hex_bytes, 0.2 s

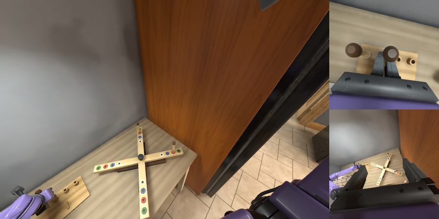R 171 -42 278, -61 62 50, 72 15 68, 94. L -583 692 150, -39 85 35, 66 -1 75, 10. Base. Camera 1565, 0 63 78, 100 0 0

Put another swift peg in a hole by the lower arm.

800800800800800800000871800736800800800FEC800800800
